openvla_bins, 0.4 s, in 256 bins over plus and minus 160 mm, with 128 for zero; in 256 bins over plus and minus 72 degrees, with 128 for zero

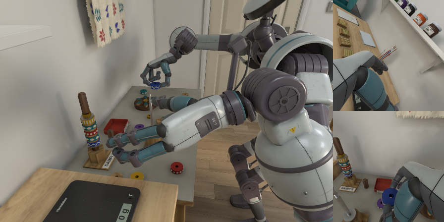R -53 -112 953, -12 99 7, -95 -13 28, 27, tips 24 26 133, 25 90 135, 9 55 79. L -55 21 417, -78 0 63, 50 -60 62, 119, tips 21 14 152, 30 -130 154, 6 -130 154. Camera 605, -2 -86 -50

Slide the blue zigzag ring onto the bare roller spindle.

121 136 56 129 124 125 25 128 128 128 128 128 128 128 128 128 128 128 128 128 128 128 255 128 128 128 128 128 128 128 128 128
